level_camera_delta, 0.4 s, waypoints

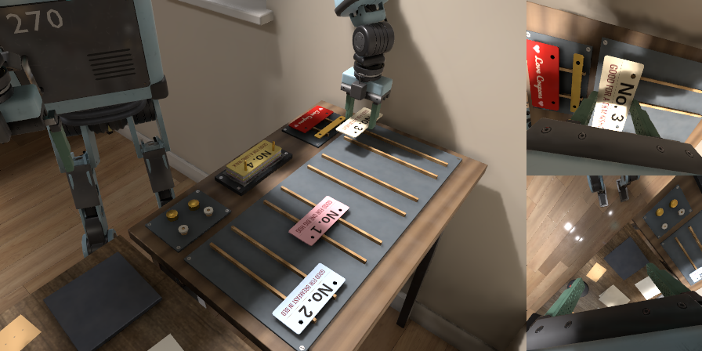R -357 372 461, 0 100 0, 95 0 32, 110. L 241 563 890, 0 100 0, 75 0 -66, 57. Base. Camera 627, -1 64 77, 100 2 0

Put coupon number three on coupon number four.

R500500500 L355477441500500500494 B500500500
